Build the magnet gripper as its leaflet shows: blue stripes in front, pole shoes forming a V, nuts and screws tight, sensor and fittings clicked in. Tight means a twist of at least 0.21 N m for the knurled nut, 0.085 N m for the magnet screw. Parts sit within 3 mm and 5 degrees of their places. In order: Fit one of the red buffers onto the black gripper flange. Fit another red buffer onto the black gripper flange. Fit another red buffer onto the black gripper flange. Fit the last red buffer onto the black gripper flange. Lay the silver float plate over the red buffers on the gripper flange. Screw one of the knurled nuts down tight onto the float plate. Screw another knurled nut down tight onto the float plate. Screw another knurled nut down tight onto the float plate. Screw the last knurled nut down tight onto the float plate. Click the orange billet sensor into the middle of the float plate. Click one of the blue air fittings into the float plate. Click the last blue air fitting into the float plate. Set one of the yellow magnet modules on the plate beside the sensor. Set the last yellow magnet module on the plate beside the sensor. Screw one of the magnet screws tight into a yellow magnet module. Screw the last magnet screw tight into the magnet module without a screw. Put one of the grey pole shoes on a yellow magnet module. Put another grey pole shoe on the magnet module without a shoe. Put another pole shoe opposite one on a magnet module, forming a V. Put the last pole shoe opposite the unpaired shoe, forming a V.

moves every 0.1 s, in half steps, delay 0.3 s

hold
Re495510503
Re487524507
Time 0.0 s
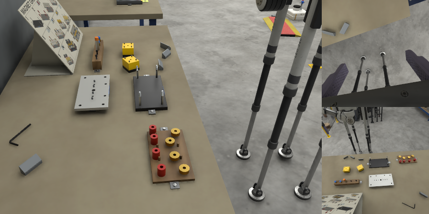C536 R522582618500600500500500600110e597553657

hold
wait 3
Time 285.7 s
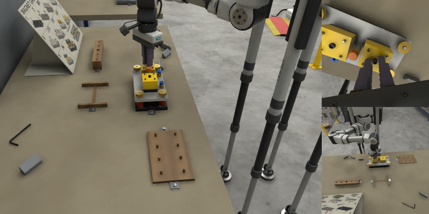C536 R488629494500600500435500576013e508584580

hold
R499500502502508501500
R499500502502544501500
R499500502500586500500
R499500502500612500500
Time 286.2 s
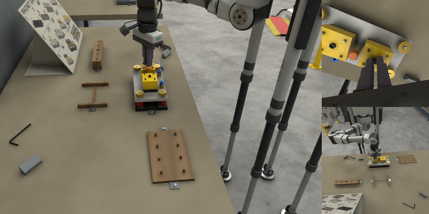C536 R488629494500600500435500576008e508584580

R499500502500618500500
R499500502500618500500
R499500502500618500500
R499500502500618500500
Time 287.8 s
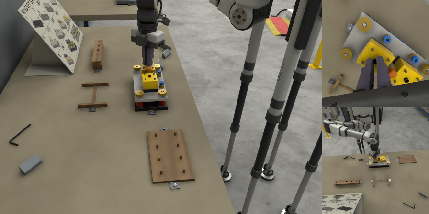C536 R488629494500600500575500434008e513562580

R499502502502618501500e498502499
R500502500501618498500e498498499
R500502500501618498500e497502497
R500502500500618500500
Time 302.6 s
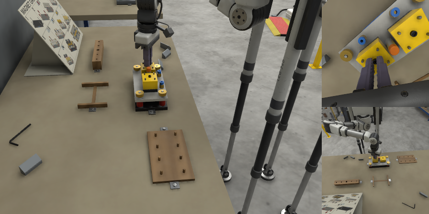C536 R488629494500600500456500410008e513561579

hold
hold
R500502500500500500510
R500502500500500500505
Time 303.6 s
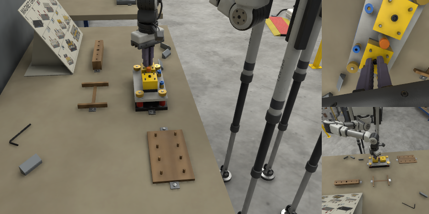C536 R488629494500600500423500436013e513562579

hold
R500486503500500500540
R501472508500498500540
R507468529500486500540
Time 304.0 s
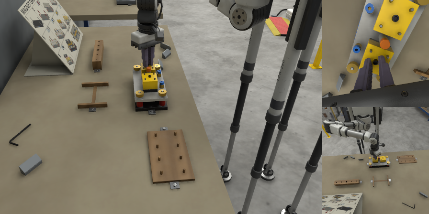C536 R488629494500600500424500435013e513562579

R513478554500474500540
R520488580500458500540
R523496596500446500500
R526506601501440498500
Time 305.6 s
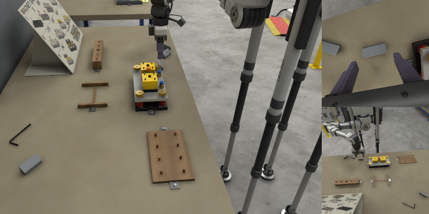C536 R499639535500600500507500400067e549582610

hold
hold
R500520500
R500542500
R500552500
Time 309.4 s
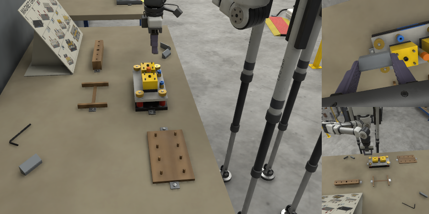C536 R493621511500600501509501400056e525569594

R475498385499498502500
R481504412
R487508446
R493508477
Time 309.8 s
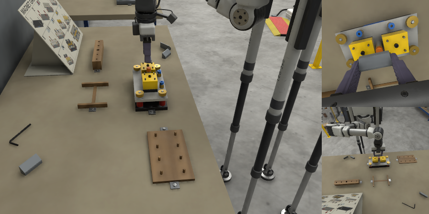C536 R488618486501600501510500400056e508565573

hold
R500500500
hold
hold
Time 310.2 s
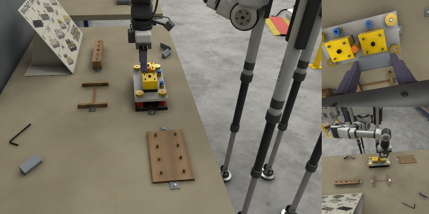C536 R485619473500600500511500401056e501564561

hold
R500518500
R500536500
R500542500
R500532500
R503524500
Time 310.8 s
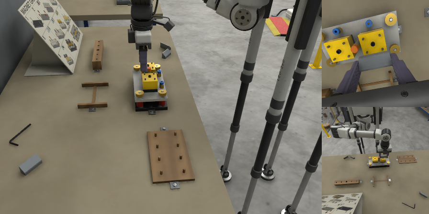C536 R485620473500600500511500401056e501565562

R500518500
R499512502
hold
hold
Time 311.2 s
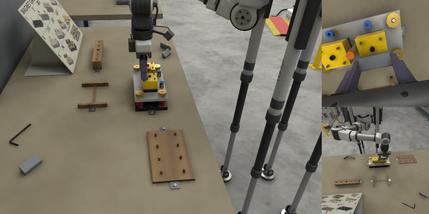C536 R485627473500600500511500401056e500568562

R500506500500500500510
R500506500500500500507
hold
hold
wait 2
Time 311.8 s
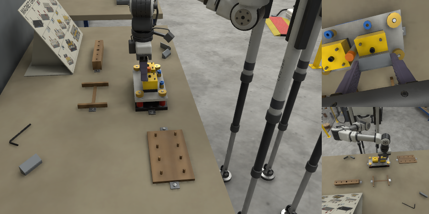C536 R485628473500600500511500401056e500568562

hold
hold
hold
hold
R500478500
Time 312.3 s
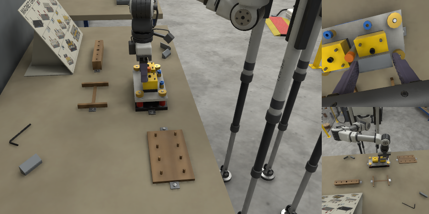C536 R485629473500600500511500401063e500569562

R499456502500500500505
R501448508
R505456519500502500500
R512468548500506500500
R519478582501510498500e542496572
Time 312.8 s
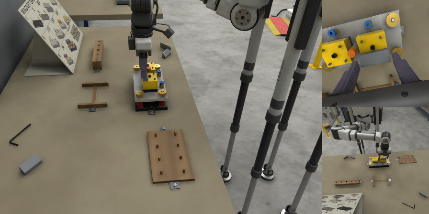C536 R485625473500600500511500401063e501566562

R525488613501518498500e562504602
R529496629500524500500e583508616
R532500639500526500500e601510617
R532502642501526498500e611516611
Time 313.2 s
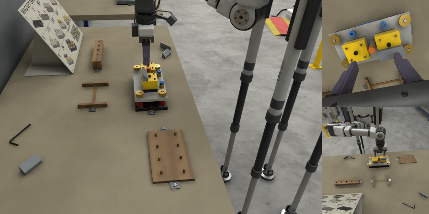C536 R488617485500600500506500400068e506563570

R532504642501528498500e622518601
R533508640501528498500e629526592
R532514639501526498500e634532580
R531522636501526498500e635536565
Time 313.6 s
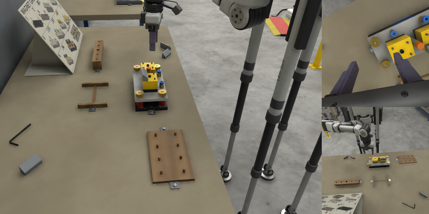C536 R494617512500600500488500401068e525566593

R529530626500526500500e629540550
R528538615500524500500
R523548599503520500500
R517556583503518500500
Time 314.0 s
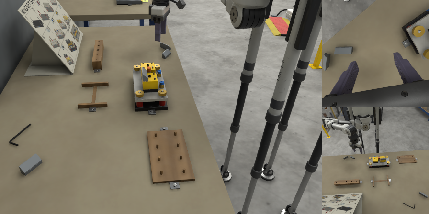C536 R501620540500600500469500405068e552572609

R512562561501516498500
R509566543500512500500
R505558525
R503544513502502501500
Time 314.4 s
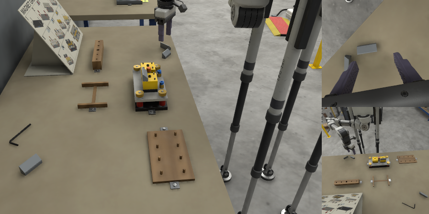C536 R505629557500600500458500409068e573580615

R500522503
hold
hold
R500500500
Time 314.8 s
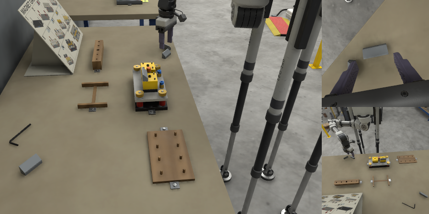C536 R506641563500600500453500412068e579586616

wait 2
R501520498
R501542498
R501554498
R500548500
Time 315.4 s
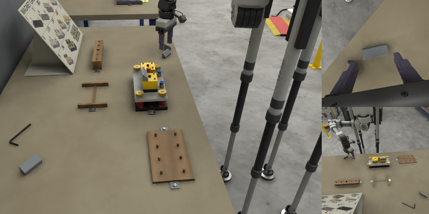C536 R506641563500600501453500412068e579586616

R500528500
R500510500
hold
R500500500
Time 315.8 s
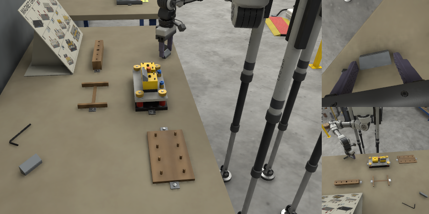C536 R507651563500600500453500412068e579591616

hold
R500500500500500500460
R500500500500500500460
R500500500500500500460
hold
R500500500500500500460
R500500500500500500490
R500500500500500500490
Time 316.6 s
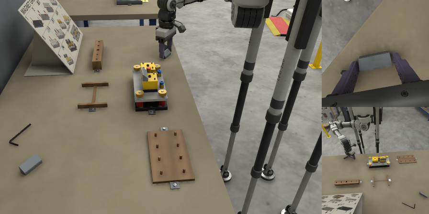C536 R506652563500600501453500412064e579591616

R500500500500500500490
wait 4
R498480499e497496500
R498456496500498500500
R496434489500494500500
R495424481500488500500
R491424470500486500500
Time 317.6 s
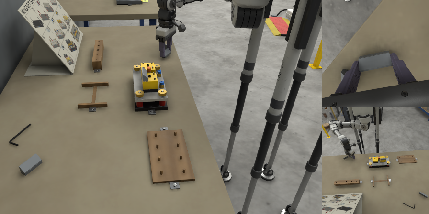C536 R506649563500600501453500412056e579591616

R486432460498484499500
R482442449498482499500
R479448440500482500500
R478454428500480500500
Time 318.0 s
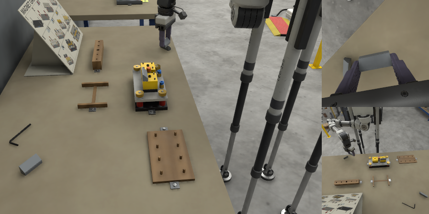C536 R505635558500600501460500408056e575584616

R474460420500480500500e408474474
R470466409500478500500
R465470400500476500500
R464476391500474500500
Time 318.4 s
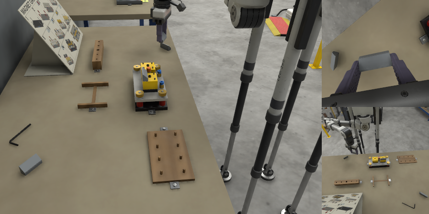C536 R501625546500600500473500404056e562577613

R464482386499474502500
R462488379499472502500
R458492376499472502500
R461496383500474500500
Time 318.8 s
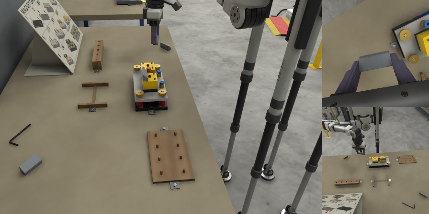C536 R494619525500600501489501401056e540571604

R466500398500480500500e420498420
R477504427
R485508455499496502500
R492506481
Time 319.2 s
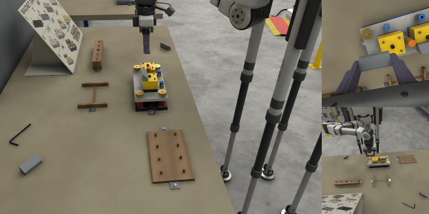C536 R486618504500600501506501400056e518567587

hold
hold
hold
hold
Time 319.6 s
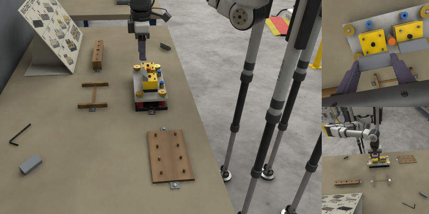C536 R483619493500600501511501401056e510567578

R500520500
R500538500
R500542500
R500530500
R500522500
R500518500
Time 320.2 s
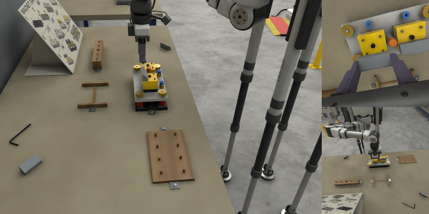C536 R483623493499600501511501401056e510569578

R500512500
hold
hold
R500506500500500500510
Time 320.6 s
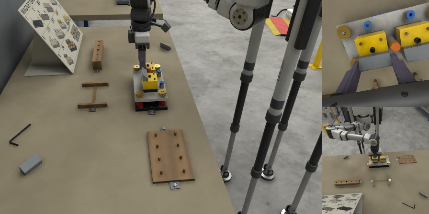C536 R483628493500600501511501401056e509571579

R500506500500500500507
hold
hold
hold
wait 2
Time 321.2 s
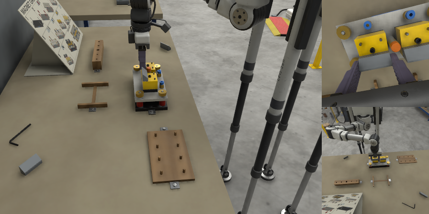C536 R483628493500600501511501401056e509571579

hold
R500478500
R502458501500500500505
R502448507
R505456517
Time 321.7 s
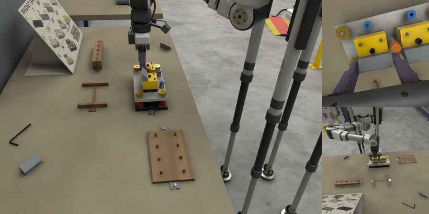C536 R483629493500600500511501401063e509572579

R509466546500496500500
R517478578500490500500
R527488609500482500500e576524584
R533496627501476498500
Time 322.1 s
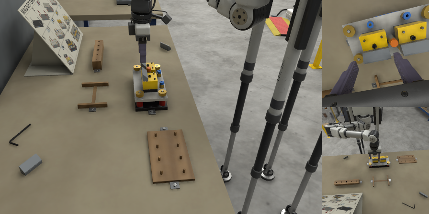C536 R483620494499600500511500401068e511568580

R534500636501472498500
R533500637501470498500e628508583
R535502639500470500500e637504569
R535504639500472500500e647490557
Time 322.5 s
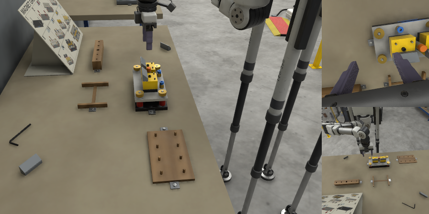C536 R487617511499600500519500402068e525571595

R533510637501472498500e640508546
R531516636501472498500e630520533
R532526629501474498500e620516520
R530532619500476500500e608514510
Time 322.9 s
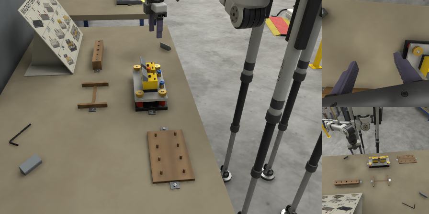C536 R495617541499600500541500409068e553573610

R526540601500478500500e586524505
R520550583500480500500
R514560563503484500500
R510564544503488500500
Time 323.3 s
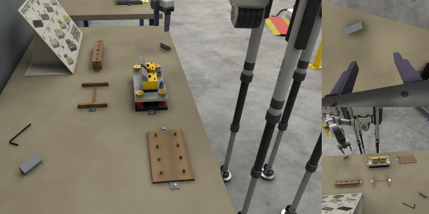C536 R502622567500600500557500418068e578576615

R507556526500492500500
R503542513500496500500
R500522503
hold
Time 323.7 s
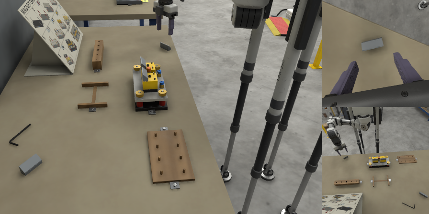C536 R506633581500600500566500425068e588584615

hold
R500500500
hold
hold
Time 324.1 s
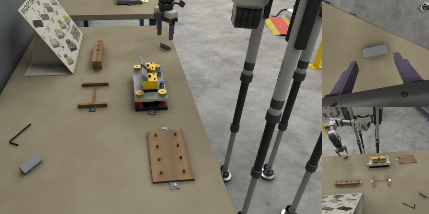C536 R506639583500600500567500426068e589587615

R500516500
R500532500
R500544500
R500546500
R500544500
R500538500
